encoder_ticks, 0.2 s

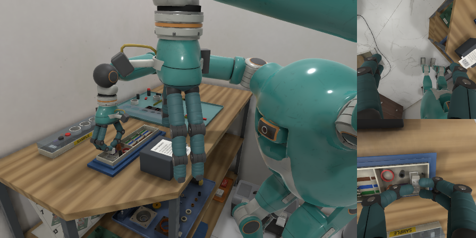R joints 120 47 -82 64 104 -81 -7, 653 -107 57, 4 15 -99, 66 74 14, 8, tips 0 -13 130, 12 12 131, -12 12 131. L joints 156 75 -102 83 -59 103 -51, 522 264 288, 0 0 -100, 0 -100 0, 126, tips 0 75 145, 12 -74 147, -12 -74 147. Torso joints 354. Base. Camera 593 555 462, -22 -88 -42, -97 23 3
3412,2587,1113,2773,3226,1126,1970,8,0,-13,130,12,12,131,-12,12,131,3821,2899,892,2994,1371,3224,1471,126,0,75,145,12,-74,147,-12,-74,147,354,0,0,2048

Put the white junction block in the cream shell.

3404,2586,1114,2775,3221,1135,1970,0,0,-4,124,12,4,127,-12,4,126,3820,2900,892,2994,1371,3224,1471,126,0,75,145,12,-74,147,-12,-74,147,354,0,0,2048
